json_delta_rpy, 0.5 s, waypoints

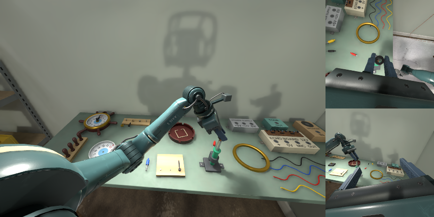R 323 -340 378, 87 48 -7, 47 -80 37, 110. L 532 3 208, 19 -61 -77, -96 -30 0, 25. Base. Head 28 34. Camera 108 42 567, 73 39 -55, 47 -88 0

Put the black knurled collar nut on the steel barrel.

{"right": {"position": {"x": 0.0, "y": -0.1, "z": 0.0}}, "left": {"position": {"x": 0.0, "y": -0.2, "z": -10.6}, "rotation": {"roll": 0.0, "pitch": -0.1, "yaw": 0.1}, "grip": 0.00}, "base": {"forward": -0.1, "left": 0.0, "turn_left": 0.0}}
